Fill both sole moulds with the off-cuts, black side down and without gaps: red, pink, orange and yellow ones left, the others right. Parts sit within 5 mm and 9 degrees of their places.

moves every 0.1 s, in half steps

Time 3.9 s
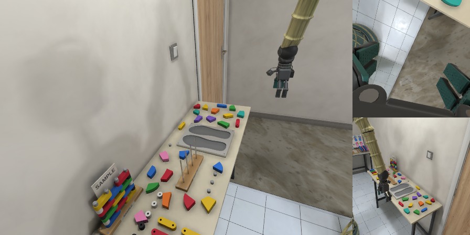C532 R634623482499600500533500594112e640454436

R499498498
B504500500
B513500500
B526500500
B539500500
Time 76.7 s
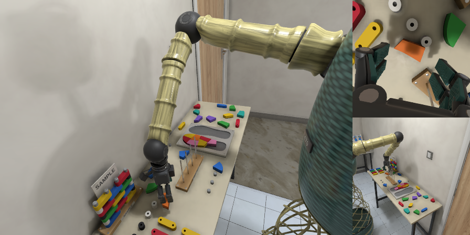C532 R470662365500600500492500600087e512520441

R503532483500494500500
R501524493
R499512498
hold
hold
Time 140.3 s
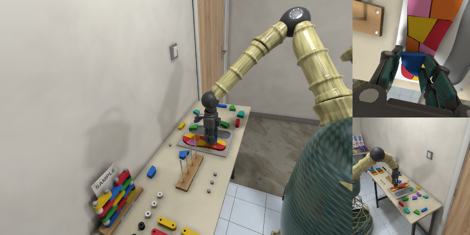C532 R530659441500600499549501587042e625530463

R470500576502570499500e475490487
R466500576504570498500e468492488
R463500575504570500500e461494486
R457502571503570501500e455496487
R456502568503568501500e449498488
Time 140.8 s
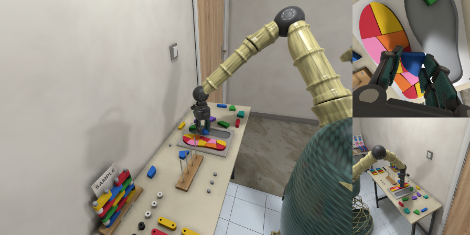C532 R520659464500600500595500532042e616529460

R456504563502562499500
R457504556503556501500
R462504547501550502500
R468504541501544502500
R473506534502536499500e466510497
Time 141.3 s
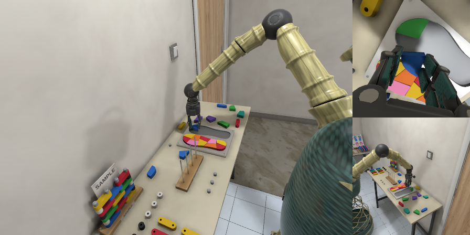C532 R510660479500600499598500481042e603530458

R477508528502528499500e471512500
R482510519501518502500
R490510511501512502500
R495506504
hold
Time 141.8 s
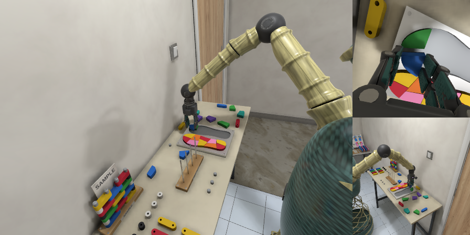C532 R506663483500600500594500465042e597533458

hold
hold
R501510502
R502520504
R500522504
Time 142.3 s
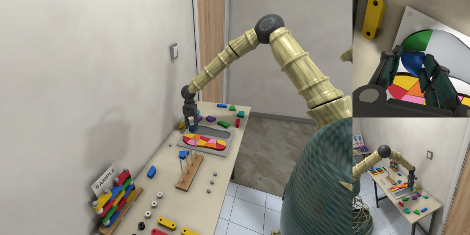C532 R506665484500600500594500465042e597534458

R500516504
R501512502
R500512500
R499510498
R497506499
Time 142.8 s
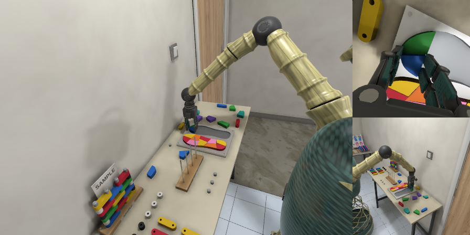C532 R506669484500600500594500465042e595535459

hold
R498498501500498500512
R500498500
hold
hold
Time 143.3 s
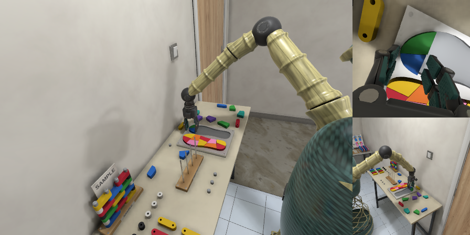C532 R505669484500600500594500466054e595536459

R500496500
R510482502500502500500
R526468508500504500500e534482498
R560468522500506500500e562478506
R594480535500508500500e581478510
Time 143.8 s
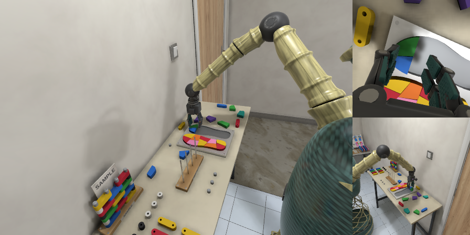C532 R514664488500600500593500463054e602532459

R613490544500512500500e593480512
R620494543500512500503e596484510
R620496543501512497500e595488506
R620496543501512497500e594492505
R621498545499512498500
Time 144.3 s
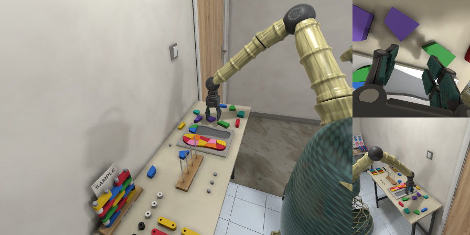C532 R546662500499600500588501453057e628529462

R622498544499512498500
R621500545501512497500e588498496
R615500543501512497504e588504496
R607502540499510498500e578504494
R597502536499510498505e567504492
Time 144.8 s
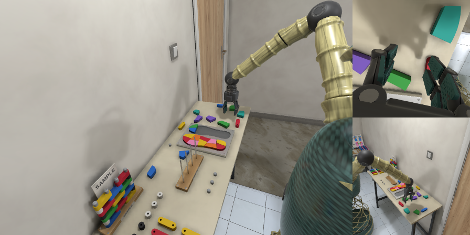C532 R577663512499600499583501444062e653529461

R584502531501508497500e553502492
R573502527501508497500e544502491
R560504522501506497500e534502494
R549504518501504497500
R536506512501504497500
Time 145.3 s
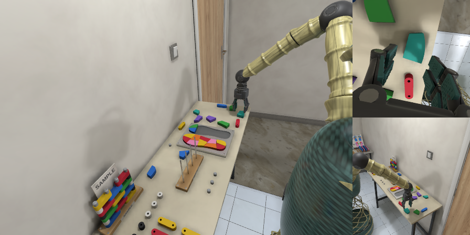C532 R594664518500600500579500439063e665530460

R524506509
hold
R503500501500500500500
hold
hold
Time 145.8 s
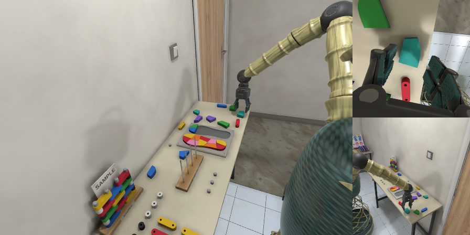C532 R596665519500600500579500438063e667531459

R497514499500500500496
R497528499500498500500e491514515
R497534499e492516517
R497532499e491514515
R499522498e491510510
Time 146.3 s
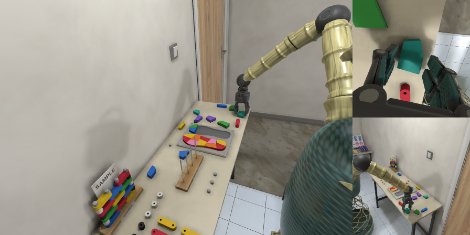C532 R595673519500600500579500439059e664534463

R499510498502500499479e496506506
R500504500e499502503
R500500500500500500500e498500501
hold
R499496498
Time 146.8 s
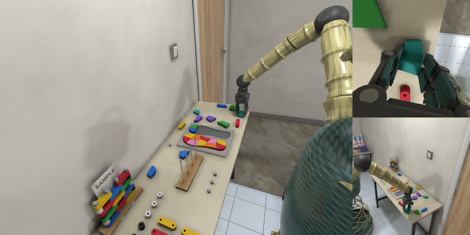C532 R595673519500600500579500439041e664534463

R499476498
R497452497500498500500
R478442490500488500500e513484481
R459450481500476500500e507492490
R435468472500460500500e490500502
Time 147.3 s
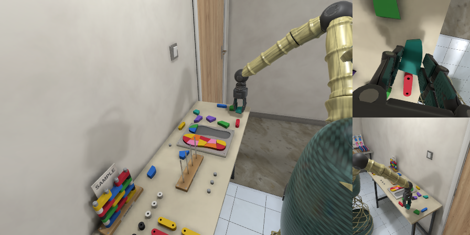C532 R591663517500600500585500447040e666531460

R419482466500450500500e475506513
R411490461500446500500e468512521
R411492461498446501500e464514522
R411496461498444501500e460518524
R409498462498444501500e456518524
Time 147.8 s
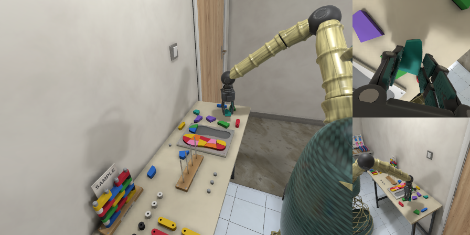C532 R566660506500600500600500499040e657533464

R411498461498446501500e453518523
R411500461499446503500e450516520
R413500462499446503500e447516519
R414502464501448502500e446518517
R422504467501452502500
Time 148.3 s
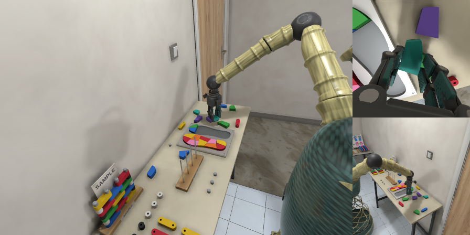C532 R542660496500600501588499547040e642538470

R430504470498456501500
R440504472498462501500
R446506476499468503500e464516512
R456508480501474502500e472516510
R466508487501478502500e475512507
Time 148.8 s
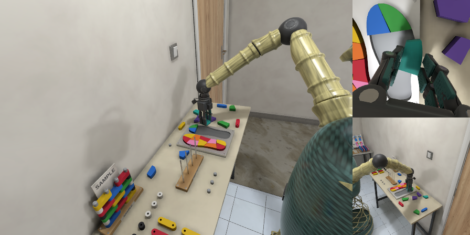C532 R528662490500600500570499572040e629541472

R475510489498484501500
R485510491498490501500
R494506496
R497500499
hold
hold
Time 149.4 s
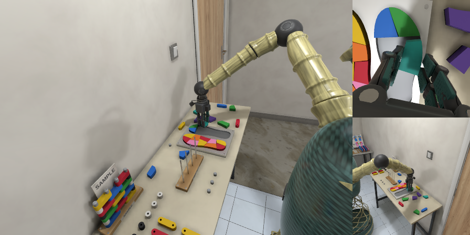C532 R525663489500600500565500576040e626543473

R499510498
R498520501
R496520502
R496516500
R497512499
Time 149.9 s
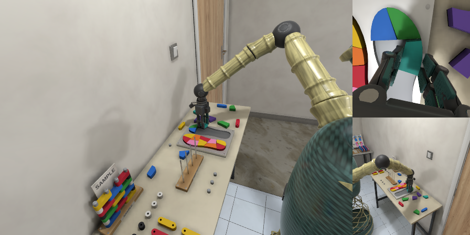C532 R525667489500600500565500576040e624544474

R499512498
R500512500
R501514502
R501510502
R500506500e502506504
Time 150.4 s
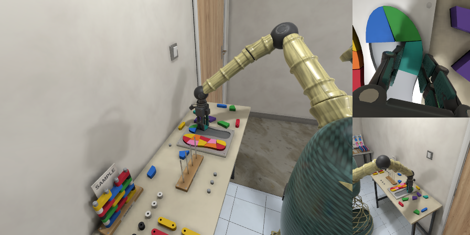C532 R524671489500600500565500576040e622545474

Re502504504
R500502500500500500511
hold
hold
hold
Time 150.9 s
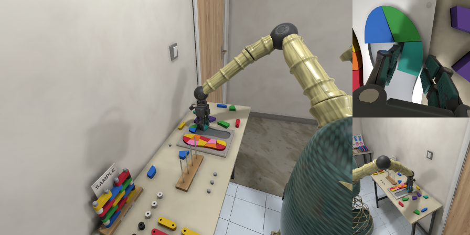C532 R524671489500600500565500576051e622546475

R500494500
R503472501
R507452510
R526456539e545498502
R543474568500500500516e556514513
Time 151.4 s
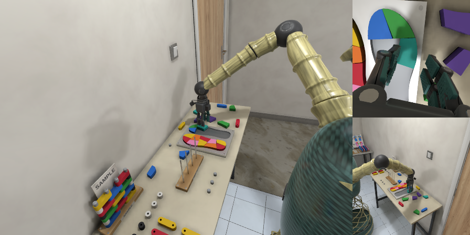C532 R527664493500600500565500576051e628544474

R552492582e556522517
R549498577e546522515
R540502561e533520511
R532506547e524516509
R522510534e512512508
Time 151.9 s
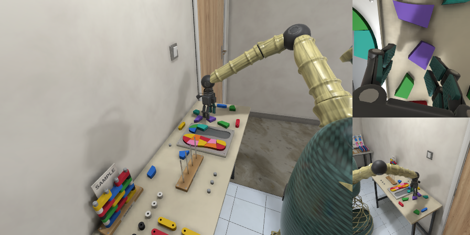C532 R538663512499600499565501576067e639550478

R514512522e505510507
R507506510e502506504
Re500500500
R499498498
hold
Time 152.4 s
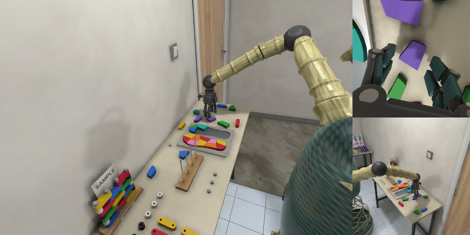C532 R541665515500600500565500576067e640551479

R499502498500500500496
R497512499
R497524499
R498528501
R500526500e492512508
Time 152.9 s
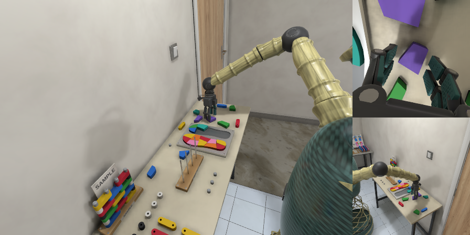C532 R540669515500600500565500576063e638553480

R501520497e496510506
R501512497502500499478e497506503
R499504498e498502501
hold
hold
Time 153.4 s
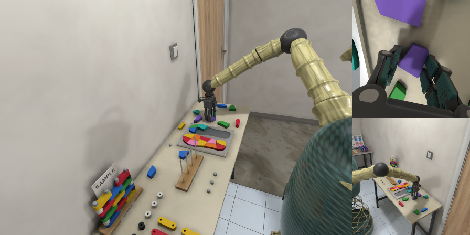C532 R540672515500600500565500576046e638554480

R500496500
R499474498
R498450496500496500500
R491442484500478500500
R480454469498458501500e512496497
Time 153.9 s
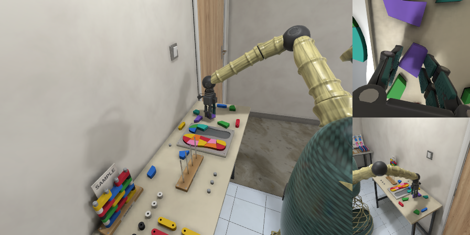C532 R540666514500600500563500578043e640551479

R471470460498440501500e505506502
R469482455500428500500e498510505
R469490450500422500500e492512508
R467492449497422499500e488512507
R467498449497422499500e484512507
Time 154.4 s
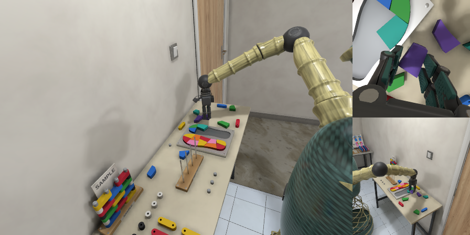C532 R532659501500600500498500600043e639553480

R467500449498422501500e484514507
R469500450498424501500e484514507
R470500452498426501500e482514508
R472502456498430501500e481512506
R473504459500436500500e481512506
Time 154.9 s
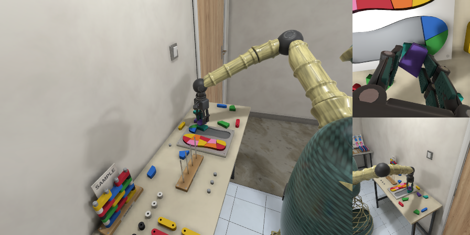C532 R523659489500600500434500575043e634556481

R478504464500446500500
R480506469498454501500
R482508475498462501500
R487508480498468501500
R491510484498478501500
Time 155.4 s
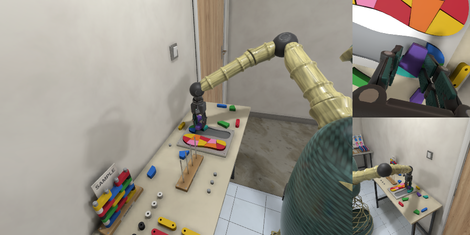C532 R518661481500600500409500542043e629558482

R495510489501486502500
R498506495
R499502498
hold
hold
R501508502500502500500
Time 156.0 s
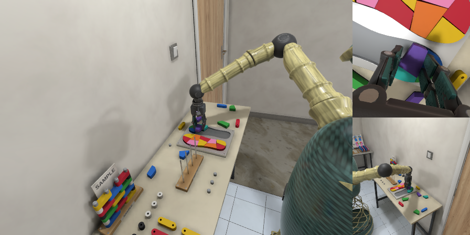C532 R518663480500600500407500536043e628559483

R499516503
R498520505500502500500e494514507
R499516507
R500514504
R500512500
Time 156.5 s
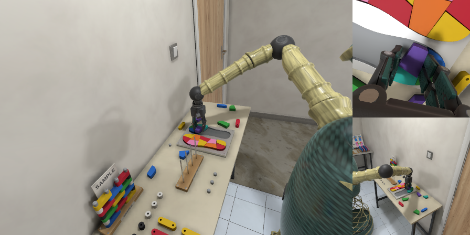C532 R517667481499600500407499537043e627561484

R499510498
R499506498
hold
R499500498500500500512
hold
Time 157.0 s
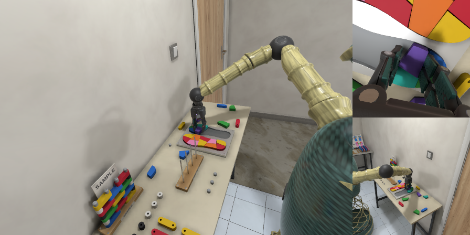C532 R517669481500600500407500537043e627561484

hold
hold
R502496499
R504482500500508500500
R512468503500518500500
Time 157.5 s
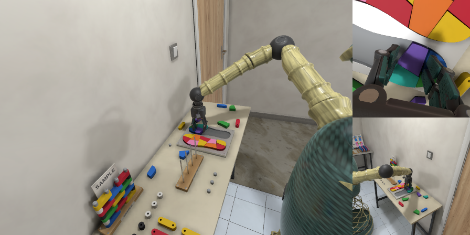C532 R518668481500600500407500538055e627561484

R530468509500540500500e534482492
R547478512501562497500e545484493
R555488515502574499500
R557494516500578500500
R559496515500580500500e550482489
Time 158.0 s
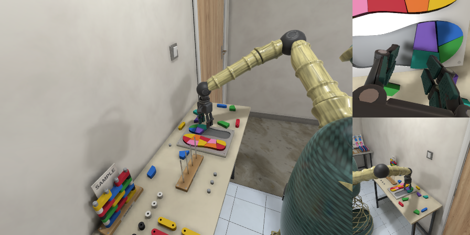C532 R530663485499600500443500582055e639556481

R559496515501580497500e548484490
R557498516501580497500e547484488
R557498516502578499500e546484486
R557498516502578499500e546484484
R557500514501578497500e541482484
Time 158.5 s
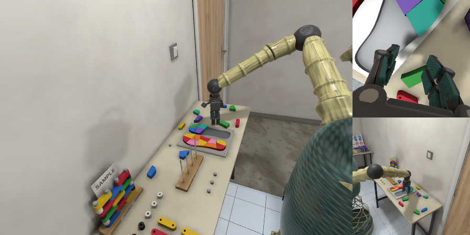C532 R545662489499600500513500599055e653552478

R552502514499572498500e537486486
R547502512500564500500e533486485
R542502510502556499500e527486486
R536502508501550497500e521488488
R529502507501540497500e516492491
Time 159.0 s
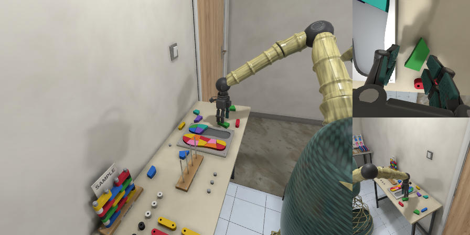C532 R557663492499600500562500578055e662548474

R523504507500532500500
R518506505500524500500
R512508501499516498500
hold
R500500500502502499500
